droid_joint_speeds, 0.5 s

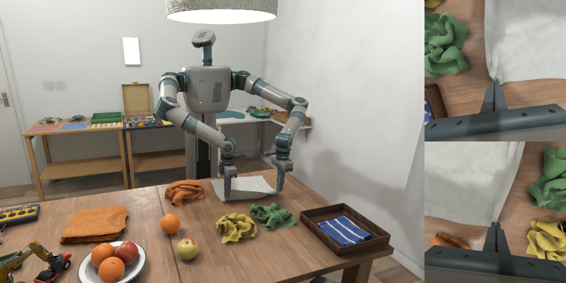R joints 81 15 -114 77 86 -62 -26, 647 -61 51, 1 0 -100, 100 2 1, 2. L joints 72 32 -96 79 76 -72 -40, 667 221 54, 1 0 -100, -100 -1 -1, 2. Torso joints 785. Base. Camera 1727 -461 712, -91 27 -32, 28 96 0

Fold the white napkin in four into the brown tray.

[0.13, 0.11, -0.03, 0.46, -0.23, -0.01, 0.40, 1.00, 0.07, 0.19, -0.01, 0.47, -0.14, -0.04, 0.30, 1.00, -0.001, 0.000, 0.000, 0.000]
